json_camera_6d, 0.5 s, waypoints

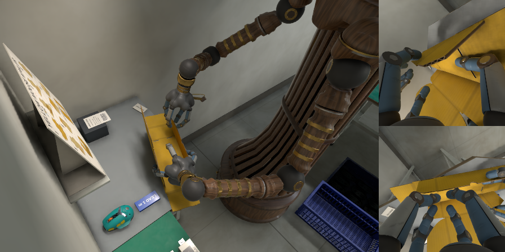R -74 -22 1194, -25 76 59, -52 41 -75, 28, tips 0 -18 179, 28 0 183, 0 30 183, -30 0 183. L -75 152 1123, -31 -25 92, 29 90 34, 96, tips 0 55 179, 76 1 180, 0 -60 179, -84 2 180. Base. Camera 1808, 6 -66 -75
{"right": {"position": [-0.074, -0.022, 1.194], "rotation": [0.816, 0.498, -0.292, -0.518, 0.409, -0.751], "gripper": 0.028, "thumb": [0.000, -0.018, 0.179], "index": [0.028, 0.000, 0.183], "middle": [0.000, 0.030, 0.183], "ring": [-0.030, 0.000, 0.183]}, "left": {"position": [-0.075, 0.152, 1.123], "rotation": [0.906, -0.368, 0.209, 0.286, 0.897, 0.338], "gripper": 0.096, "thumb": [0.000, 0.055, 0.179], "index": [0.076, 0.001, 0.180], "middle": [0.000, -0.060, 0.179], "ring": [-0.084, 0.002, 0.180]}, "base": [0.000, 0.000, 0.000]}

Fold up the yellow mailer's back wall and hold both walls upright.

{"right": {"position": [-0.059, -0.053, 1.211], "rotation": [0.658, 0.486, -0.575, -0.701, 0.116, -0.704], "gripper": 0.016, "thumb": [0.000, -0.017, 0.179], "index": [0.017, 0.000, 0.179], "middle": [0.000, 0.018, 0.179], "ring": [-0.018, 0.000, 0.179]}, "left": {"position": [-0.075, 0.155, 1.129], "rotation": [0.904, -0.375, 0.204, 0.289, 0.889, 0.355], "gripper": 0.118, "thumb": [0.000, 0.078, 0.181], "index": [0.070, 0.001, 0.180], "middle": [0.000, -0.060, 0.179], "ring": [-0.079, 0.001, 0.180]}, "base": [0.000, 0.000, 0.000]}
